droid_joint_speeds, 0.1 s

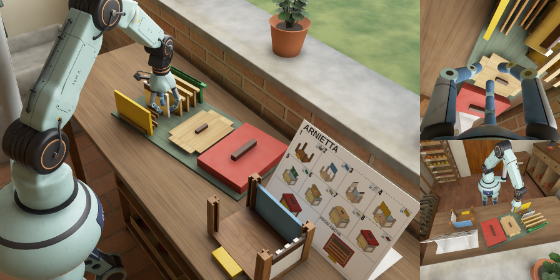R joints -39 37 98 -5 41 16, 405 328 156, 0 0 -100, 90 43 0, 34, tips 0 -25 147, 22 12 147, -22 13 146. Torso joints 315. Base. Camera 102 -924 1131, 27 70 -66, 93 -36 0

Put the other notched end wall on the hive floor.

[-0.02, 0.03, -0.04, -0.01, 0.02, 0.03, 0.76, 0.000, 0.000, 0.000, 0.000, 0.000, 0.000, 0.000, 0.000, 0.000, 0.000, 0.004, 0.025, 0.00]
